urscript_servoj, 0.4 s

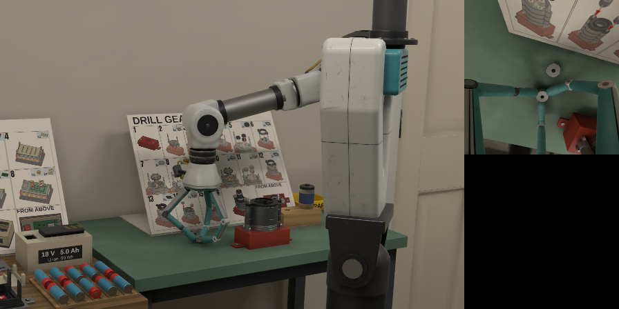R joints 67 76 -84 109 -102 75 0, 406 -349 -15, 0 1 -100, -82 -57 -1, 18, tips 0 -14 166, 14 8 166, -14 8 166. Torso joints 386. Base. Camera -153 1188 500, 30 -94 -18, -95 -31 4
servoj([1.1611, 1.3249, -1.4657, 1.9036, -1.7783, 1.3064, -0.0037])
rq_move(228)
set_thumb([0.000, -0.014, 0.166])
set_index([0.014, 0.008, 0.166])
set_middle([-0.014, 0.008, 0.166])
set_torso([0.386])
set_base([0.000, 0.000, 0.0000])

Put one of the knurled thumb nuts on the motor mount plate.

servoj([1.1838, 1.3404, -1.4460, 1.9232, -1.7563, 1.3435, -0.0152])
rq_move(250)
set_thumb([0.000, -0.010, 0.163])
set_index([0.007, 0.004, 0.163])
set_middle([-0.007, 0.005, 0.163])
